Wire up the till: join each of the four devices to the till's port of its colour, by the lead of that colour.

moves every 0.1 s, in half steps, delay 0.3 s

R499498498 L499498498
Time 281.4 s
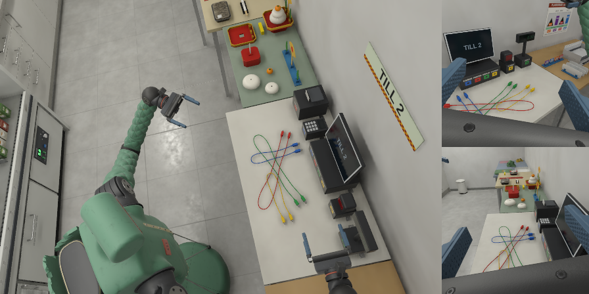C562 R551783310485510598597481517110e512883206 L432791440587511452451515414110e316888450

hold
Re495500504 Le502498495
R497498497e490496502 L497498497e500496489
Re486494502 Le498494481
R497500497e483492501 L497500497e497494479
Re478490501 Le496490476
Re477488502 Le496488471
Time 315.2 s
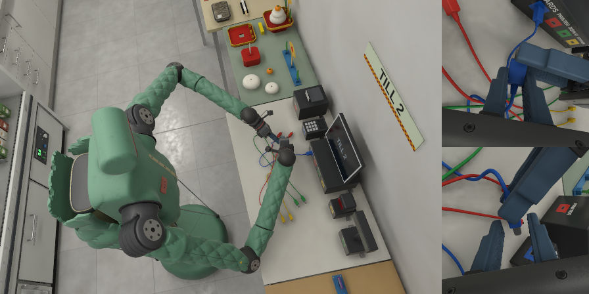C562 R533884450501564577499423564029e479881298 L528884449567561458510436423017e389839545

R525490402487520525500e502494455 L535510524534496503500
R529506398484524533500e502492455 L548514534545494504500
R533514400482526534500e504488459 L555516541552494503500
R532514403480528535500e505486461 L559516544554494503500
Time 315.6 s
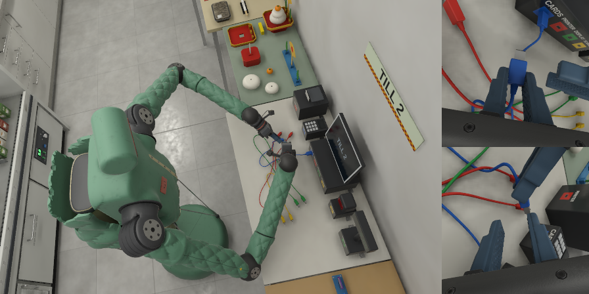C562 R535879437501567574509426567029e479880290 L531885451567565464510444418017e391840544

R531514401480528535500e505484463 L556516543554492503500
R532514399481528537500e505484463 L555518541552492503500
R530514399481528537500e506484464 L549522531540494502500
R531514397480528535500e507482466 L534528518
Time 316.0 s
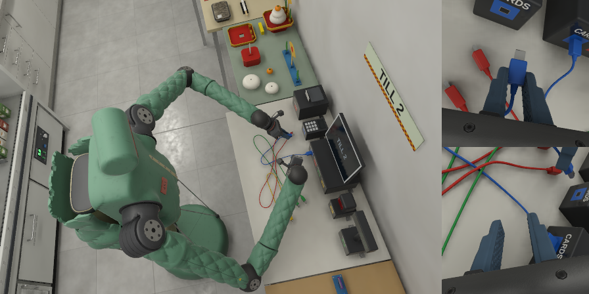C562 R542883417497576565540441570029e479878280 L543890460567574493515477404017e403843539

R528514400480528535500e507482471 L518522505506500499500
R530512399480528535500e509482472 L504508500
R529512402480528535500e510482474
R530512404482526534500e509480476 L497498499
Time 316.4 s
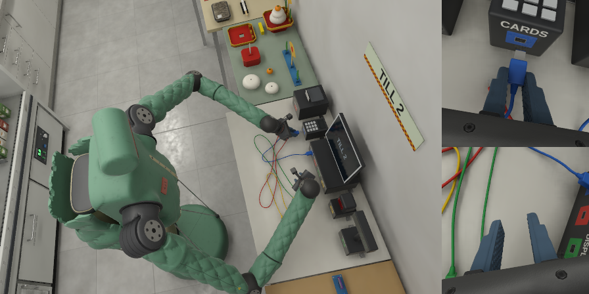C562 R550887393487583555570468564029e479874268 L553896466566574512518500402017e414847533

R524510420486522528500e509484485
R518506442489516520500
R508502468494508511500
R501500487497502503500
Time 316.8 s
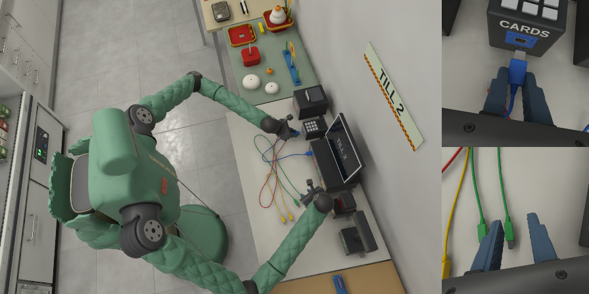C562 R555889375477584549584492553029e479871262 L553896466566574512518500402017e414847533

hold
hold
hold
hold
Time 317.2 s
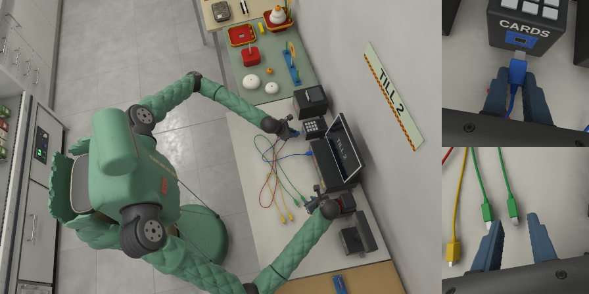C562 R557890369474585547587500549029e480869259 L553896466566574512518500402017e414847533

L499496498
L502496499
L507496501
L510496502
L510494502
L507494501
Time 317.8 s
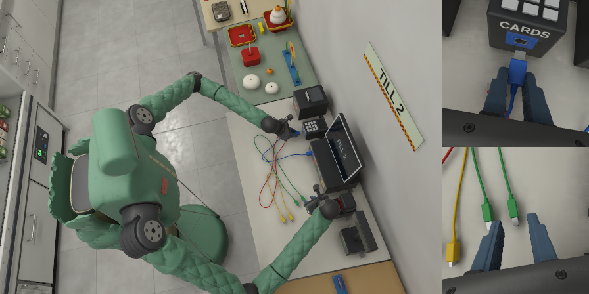C562 R557890369474585546587500549029e480869259 L553896466566574512518500402017e414847533

L509496500
L509496500
L509496500
L511494500
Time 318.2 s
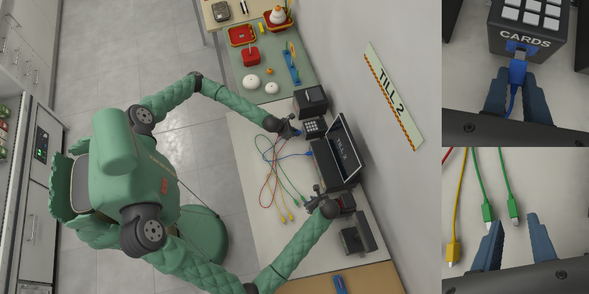C562 R557890370474585546587500549029e480869259 L556896467566574512518500402017e416847532

L512494501
L513494501
L513494501
L516496502
